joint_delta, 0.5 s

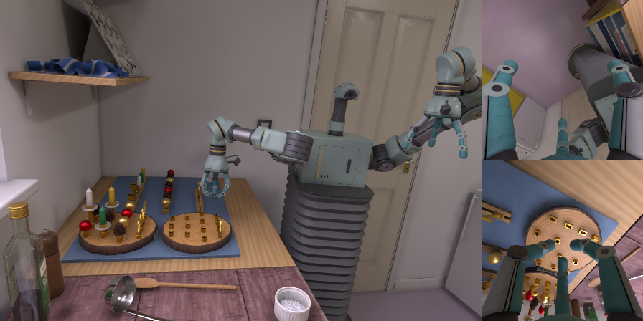R joints 104 -2 80 123 38 112 15, 282 -485 156, 4 0 -100, 99 10 4, 28, tips 0 -22 147, 19 11 146, -19 11 147. L joints 142 29 -103 82 -100 139 -88, 421 166 418, 0 0 -100, 0 -100 0, 142, tips 0 82 147, 71 -41 147, -71 -41 147. Torso joints 343. Base. Camera 1285 -412 568, -96 1 -27, -1 100 8

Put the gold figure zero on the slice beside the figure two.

R516654448530488401420501t500500500i501500500m500500500 L500500500499500500500500
